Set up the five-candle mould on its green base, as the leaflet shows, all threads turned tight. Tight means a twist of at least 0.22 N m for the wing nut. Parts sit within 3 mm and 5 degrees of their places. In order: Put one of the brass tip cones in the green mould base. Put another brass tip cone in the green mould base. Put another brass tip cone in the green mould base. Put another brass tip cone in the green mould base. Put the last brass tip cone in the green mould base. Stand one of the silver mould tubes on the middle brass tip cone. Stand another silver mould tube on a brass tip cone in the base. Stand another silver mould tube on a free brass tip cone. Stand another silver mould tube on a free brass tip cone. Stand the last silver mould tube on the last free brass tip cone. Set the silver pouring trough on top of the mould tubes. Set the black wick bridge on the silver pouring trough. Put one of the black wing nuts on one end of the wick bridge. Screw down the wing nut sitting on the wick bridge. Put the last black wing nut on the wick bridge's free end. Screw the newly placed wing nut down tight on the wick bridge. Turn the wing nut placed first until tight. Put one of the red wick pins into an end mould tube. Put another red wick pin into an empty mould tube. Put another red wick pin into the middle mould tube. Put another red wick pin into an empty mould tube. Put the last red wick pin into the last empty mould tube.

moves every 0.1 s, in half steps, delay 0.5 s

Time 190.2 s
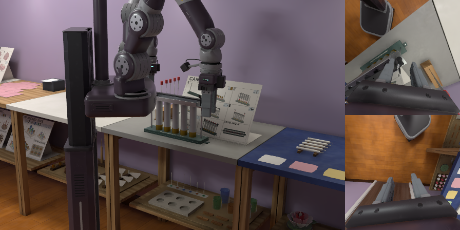C515 R528583570500600500534500594047e488477598 L470605771500600500480500598044e464485743

L560500507
L543500477
L520498455
L485498452
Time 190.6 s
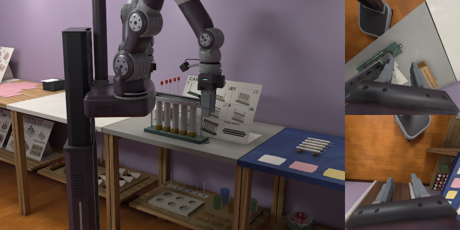C515 R528583570500600500534500594047e488477598 L468605778500600500481500598044e462486746

L462498461
L467500479
L482500490
L497506490
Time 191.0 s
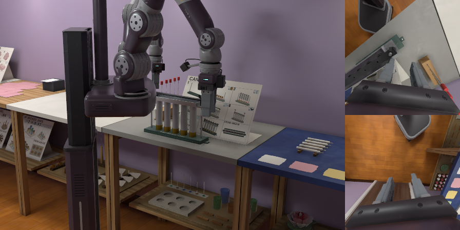C515 R528583571500600500534500594047e488477598 L479605776500600500481500598043e468486745

L502510484
L502508488
hold
hold
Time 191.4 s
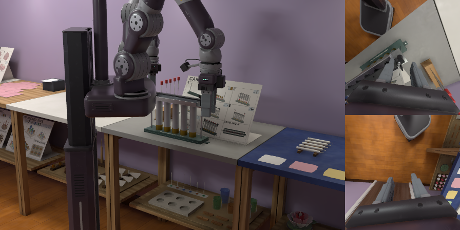C515 R528583570500600500534500594047e488477598 L473605771500600500480500598044e465485743

hold
L498500500500500500460
L500500500500500500460
L500500498500500500465
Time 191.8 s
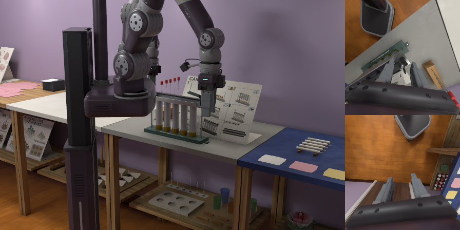C515 R528583570500600500534500594047e488477598 L474607769500600500480500598044e466485743

L500498500
L500498500500506500500
L500498500500514500500
L500498500500528500500
L500498500500542498500
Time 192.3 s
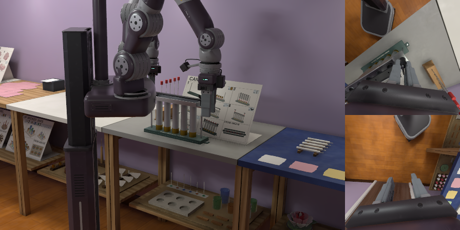C515 R528583570500600500534500594047e488477598 L474607769500600500480500598015e466486743

L500498500500540498500
L500498500500524500500
hold
hold
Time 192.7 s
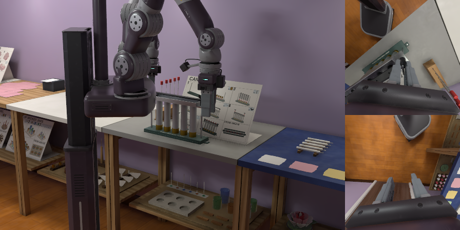C515 R528583570500600500534500594047e488477598 L474607769500600500486500599015e466485743

L500498500500502500525
hold
hold
hold
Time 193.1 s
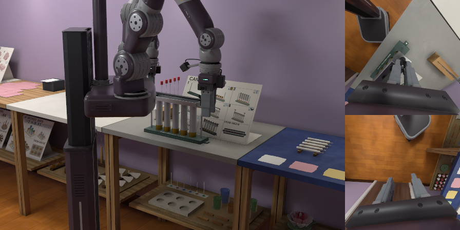C515 R528583570500600500534500594047e488477598 L474607769500600500508500600015e466485743

hold
hold
L498486500
L500470500500500500503
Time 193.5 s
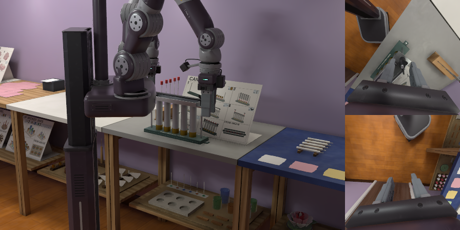C515 R528583570500600500534500594047e488477598 L474607769500600500508500600040e466485743

L507458495500502500500
L520456483498504500500
L548460467500508500500
L575470448500512500500
L594482438500516500500
L603490430498520498500
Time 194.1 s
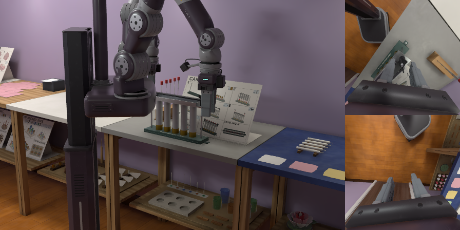C515 R528583571500600500534500594047e488477598 L474603769500600500509500600043e465482738

L607494428498522498500
L609496427498524498500
L607498428498524498500
L607500428497524496500
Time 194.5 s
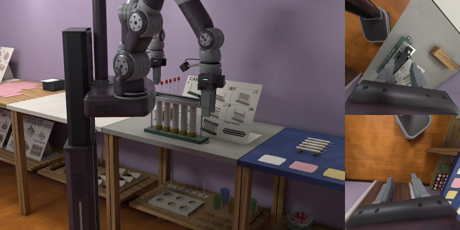C515 R528583570500600500534500594047e488477598 L483596763499600501514499599043e467479730

L605504428497522496500
L599508433498518498500
L585516443498514498500
L562522456497510496500
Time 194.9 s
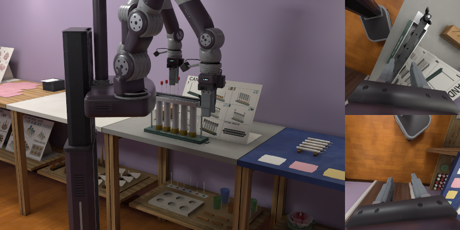C515 R528583570500600500534500594047e488477598 L504594748499600501529499596043e475479724

L538524472497506496500
L518520487
L506512497498502498500
hold
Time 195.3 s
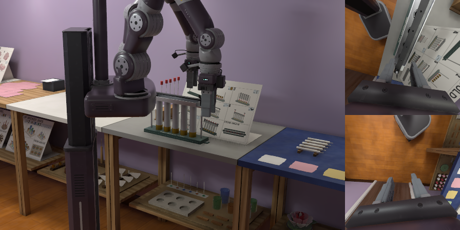C515 R528583570500600500534500594047e488477598 L526595733499600501543499590043e487482720

L498500500
hold
L498502500
L498512500500504500500
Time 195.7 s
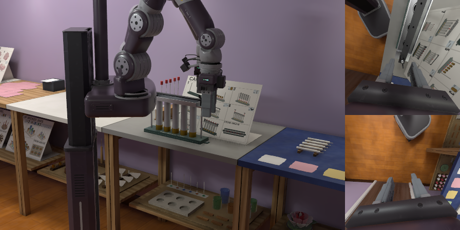C515 R528583570500600500534500594047e488477598 L535600727500600500547500588043e495487718

L496526501500508500500
L496530501500510500500
L498526502500508498500
L498514502
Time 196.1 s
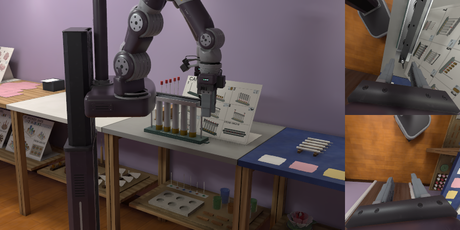C515 R528583570500600500534500594047e488477598 L535600727500600500548500588043e495487718

hold
hold
hold
L498498500500500500460
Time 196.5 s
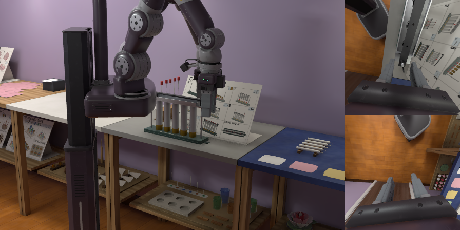C515 R528583570500600500534500594047e488477598 L535605727500600500553500585043e498489719

L498498500500500500460
L498498500500500500460
L498498500500500500485
L498498500500502500500
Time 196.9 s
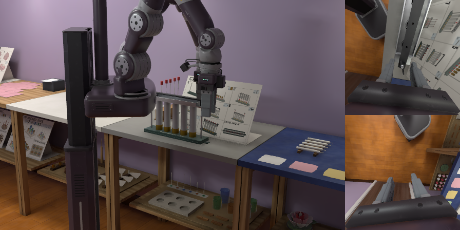C515 R528583570500600500534500594047e488477598 L535607727500600500553500585043e499490719

L498498500500510500500
L498498500500522500500
L498498500500548500500
L498500500500574500500
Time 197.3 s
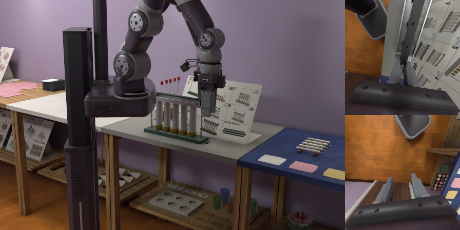C515 R528583570500600500534500594047e488477598 L535606727500600500553500585015e499490719

L498500500500586500500
L498498500500582500500
L498498500500552500500
L498498500500522500500
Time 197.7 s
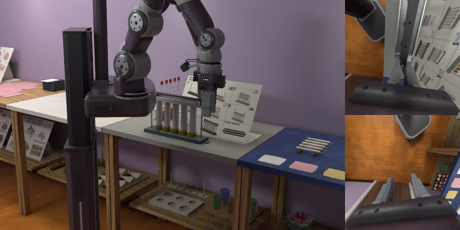C515 R528583570500600500534500594047e488477598 L535606727500600500567500574015e499490719

hold
hold
L498498500500524500500
L498498500500544500500
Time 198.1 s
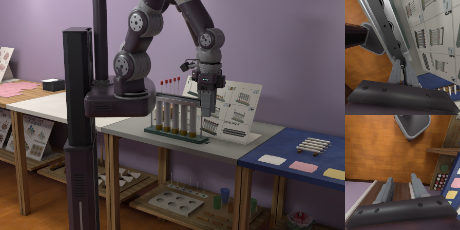C515 R528583570500600500534500594047e488477598 L535607727500600500594500534015e499490719

L498498500498536500500
L498498500498516500500
hold
hold
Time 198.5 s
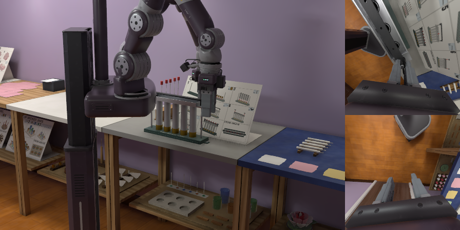C515 R528583570500600500534500594047e488477598 L535607727500600500597500525015e499490719

L498498500500504500525
hold
hold
hold
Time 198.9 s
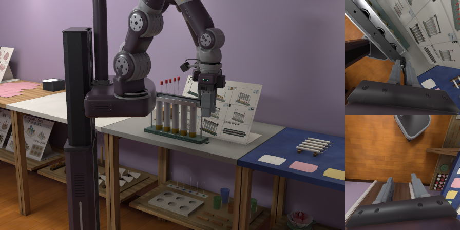C515 R528583570500600500534500594047e488477598 L535607727500600500599500511015e499490719

hold
hold
hold
hold
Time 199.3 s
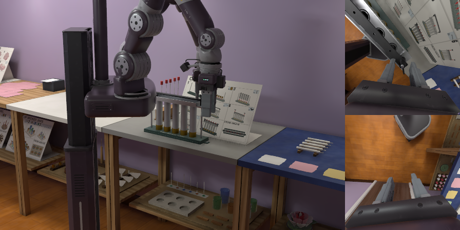C515 R528583570500600500534500594047e488477598 L535606727500600500600500509040e499490719

R498492500 L498492500e502494502
R498480500e500482500 L498480500e504480501
R498466500e498468500 L498468500e504466501
R496454501e496460503 L496456501e500458500
R496444501e495454505 L496446503e494450499
R496446501e496454503 L498446502e494450499
R498452500e500456500 L498452500e498456500
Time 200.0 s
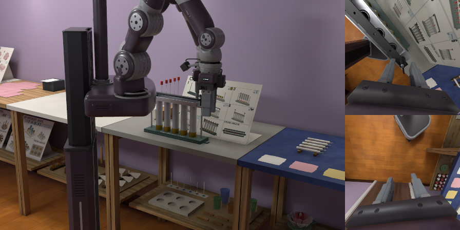C515 R528582570500600500534500594047e488477598 L535605727500600500600500509040e499490719

R498452500e500456500 L498452500e500456500
R498454502e500456500 L498454500e500454500
R498454502e500456500 L498456500e500456500
R498456500e502458500 L498458500e500458500
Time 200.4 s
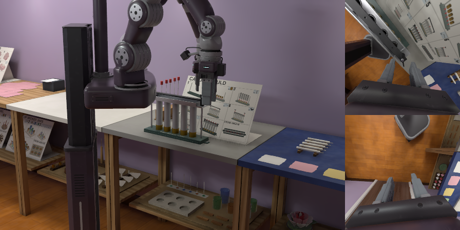C515 R528573570500600500534500594047e487469599 L535596727500600500600500509040e499481719

R498456500e502458500 L498456500e500458500
R496458501e502458498 L498456500e502456502
R496456501e500458500 L498456500e500456500
R498456500e500458500 L498456502e500458500
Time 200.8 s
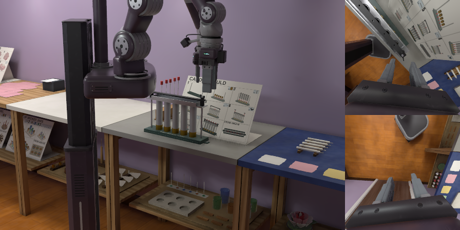C515 R528563570500600500534500594047e487459599 L535586727500600500600500509040e498472719

R498456500e500458500 L496458501e500458500
R496460501e504458497 L496462501e502460502
R496470501e507460495 L498470500e508464503
R498482500e507476495 L498480502e507478503
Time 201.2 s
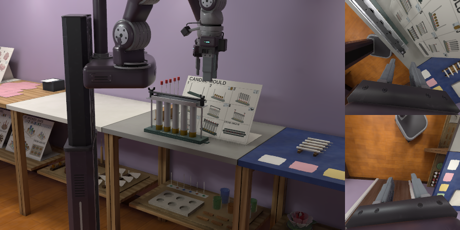C515 R528554570500600500534500594047e487450599 L535577727500600500600500509040e499463719

L498492500
hold
hold
hold
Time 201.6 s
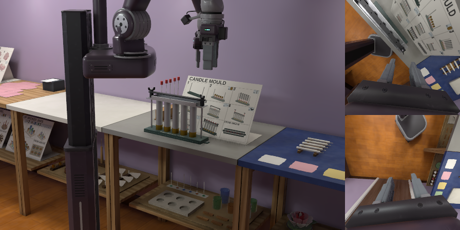C515 R528546570500600500534500594047e487442599 L535569727500600500600500509040e499454719

L490500512500498500496
L482506527500494500500
R496498503 L469512551500490498500
L458518573500486498500
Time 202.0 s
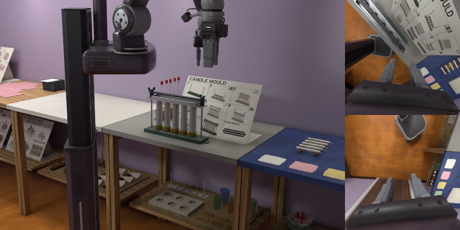C515 R529545570500600500534500594047e488439598 L535568727500600500600500509040e500452719

L447522591500480500500
L440524602500476502500
L437526606500472500500
L437526606502470500500
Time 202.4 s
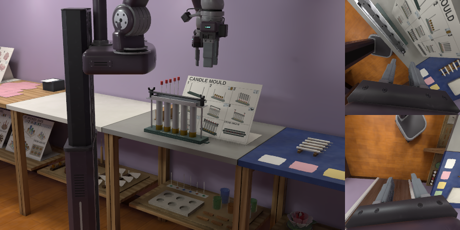C515 R528545570500600500534500594047e488439598 L532569732500600500599500513036e499452722

L438526604502468502500
L438526604502468502500
L437526606502466502500
L439526606502466500500
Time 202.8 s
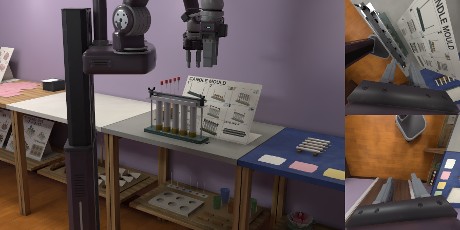C515 R528545570500600500534500594047e488439598 L523574749500600499597500526036e497454732

L439526606502466500500
L439528606502466502500
L437528606502468502500
L438530604502470502500
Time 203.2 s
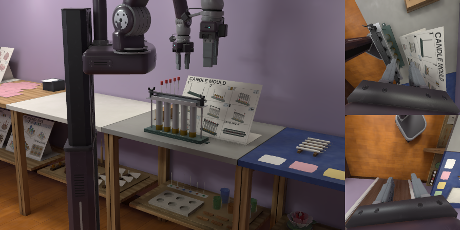C515 R528545570500600500534500594047e488439598 L510580774500600499587500550036e490461751

L442532601502472502500
L445534593502476502500
L454536575504482499500
L466536558504486499500
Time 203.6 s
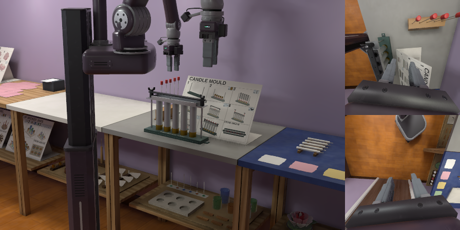C515 R528545571500600500534500594047e488439598 L499586793500600498575501567036e484467762

L481528533502492502500
L490520516502496502500
L497510505
hold
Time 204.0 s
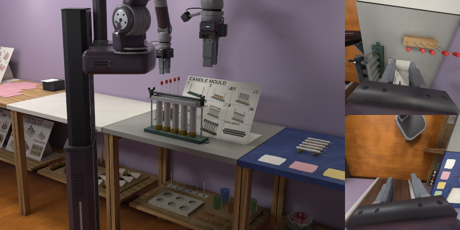C515 R528545571500600500534500594047e488439598 L488593813500600498561501579036e477478774

hold
hold
hold
hold
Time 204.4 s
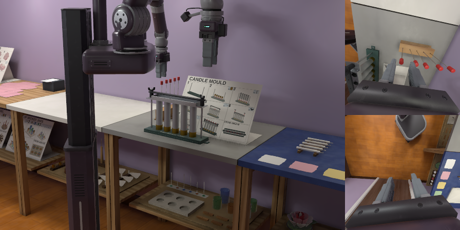C515 R528545571500600500534500594047e488439598 L485599820500600500557500582036e474486779

hold
L499496496
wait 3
L503504495
L507512493
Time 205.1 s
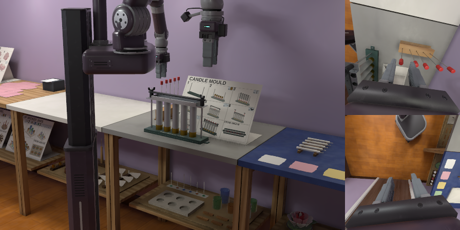C515 R528545571500600500534500594047e488439598 L485599820500600500557500582036e474486779

L507528493
L503540495
L499536496
L498524498
L498510498
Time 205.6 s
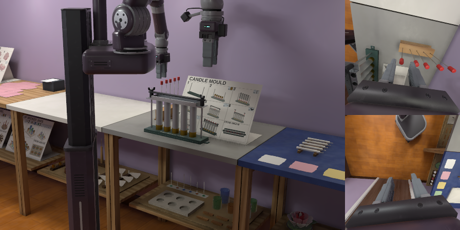C515 R528545571500600500534500594047e488439598 L485599819500600500557500582036e474486779

hold
hold
L500496498500500500464
hold
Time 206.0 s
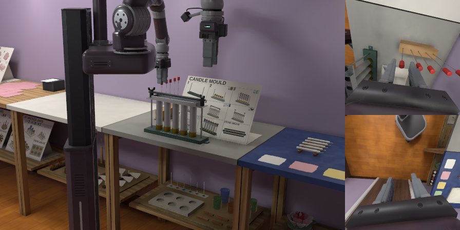C515 R528545571500600500534500594047e488439598 L486607819500600500557500582036e475492781

hold
hold
hold
hold
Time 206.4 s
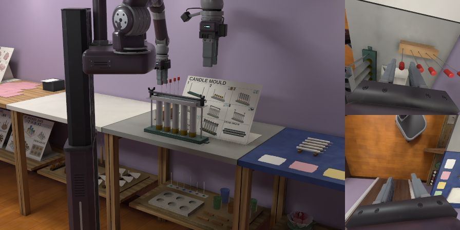C515 R528545571500600500534500594047e488439598 L486608819500600500557500582021e475493781

L498486498
L498468498
L498438498
L500412498
L499390494
L498380488
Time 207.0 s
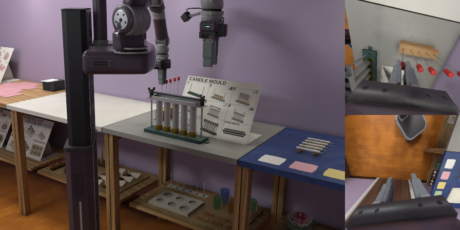C515 R528545571500600500534500594047e488439598 L486607819500600500557500582012e475492781

L498376476
L498382460
L497396436498500498500
L497408413
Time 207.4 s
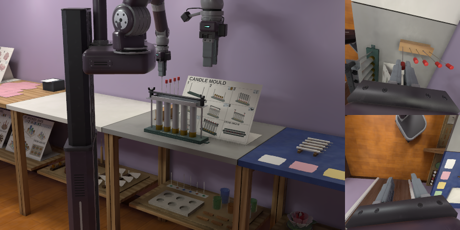C515 R528545571500600500534500594047e488439598 L486594819500600500557500582012e474484778

L497430395
L495446385
L496460379496500499500
L496464379
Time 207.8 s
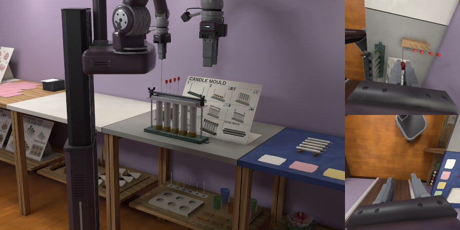C515 R528545571500600500534500594047e488439598 L486567811501600501557499582012e471460764

L495472383
L494480392
L495494412
L496508434
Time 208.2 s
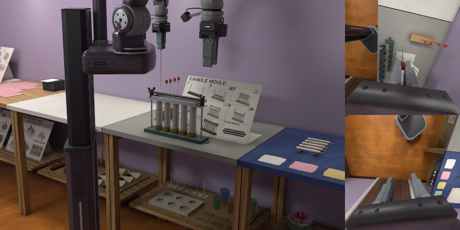C515 R528545570500600500534500594047e488439598 L485556792501600501557498582012e469449750

L499516464
L500518486e507502509
L500512498e508502513
L500508500e505502509
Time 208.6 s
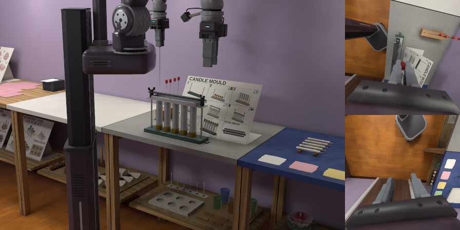C515 R528545570500600500534500594047e488439598 L484551769502600500557499582012e465441731

Le503502504
hold
hold
hold
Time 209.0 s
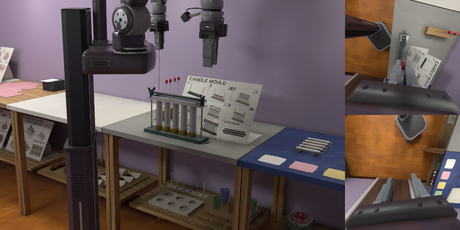C515 R528545570500600500534500594047e488438598 L484554762502600499557500582012e465440728

hold
hold
hold
hold
